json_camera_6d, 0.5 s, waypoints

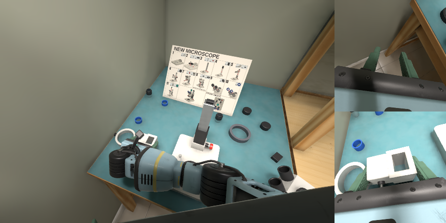R -96 133 703, 27 -16 95, 94 24 -23, 90. L -268 389 512, -32 3 95, 85 -44 30, 46. Base. Head -8 47. Camera 647, 0 -68 -73
{"right": {"position": [-0.096, 0.133, 0.703], "rotation": [0.194, -0.955, -0.222, 0.942, 0.245, -0.230], "gripper": 0.090}, "left": {"position": [-0.268, 0.389, 0.512], "rotation": [-0.426, -0.898, -0.111, 0.848, -0.439, 0.297], "gripper": 0.046}, "base": [0.000, 0.000, 0.000], "head": [-0.146, 0.820]}

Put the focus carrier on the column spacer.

{"right": {"position": [-0.057, 0.043, 0.598], "rotation": [-0.131, -0.989, -0.069, 0.983, -0.139, 0.119], "gripper": 0.078}, "left": {"position": [-0.268, 0.389, 0.511], "rotation": [-0.425, -0.898, -0.112, 0.848, -0.439, 0.297], "gripper": 0.046}, "base": [0.000, 0.000, 0.000], "head": [-0.149, 0.820]}
